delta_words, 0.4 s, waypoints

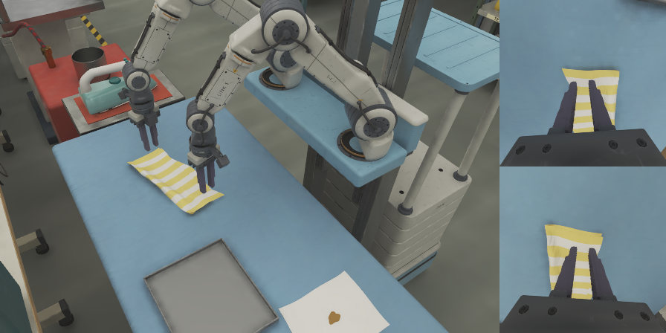R -301 848 962, 0 100 0, 68 0 73, 20. L -115 848 788, 0 100 0, -69 0 -73, 20. Camera 1745, 0 70 71, 100 0 0

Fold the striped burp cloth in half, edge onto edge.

R left 3 down 43 near 2 tipaway 0 L right 3 down 43 near 9 tipnear 1
